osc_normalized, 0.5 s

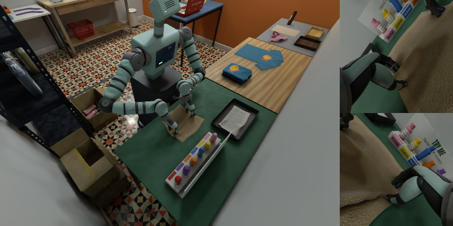R 433 -285 15, 0 0 -100, 100 4 0, 27, tips 12 16 104, 18 55 106, 3 55 105. L 423 -99 15, 0 0 -100, -99 16 0, 32, tips 13 -17 105, 18 -63 105, 4 -61 106. Base. Camera 777 -708 848, -42 48 -77, 74 67 1

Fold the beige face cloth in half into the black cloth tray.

[0.000, 0.000, 0.000, 0.000, 0.000, 0.000, 0.84, 0.000, 0.000, 0.000, 0.001, -0.042, 0.000, 0.000, -0.036, 0.004, 0.002, 0.000, -0.001, 0.000, 0.000, 0.000, 1.00, 0.019, -0.146, -0.060, -0.008, 0.107, -0.034, 0.000, 0.068, -0.019, 0.000, 0.000, 0.000]
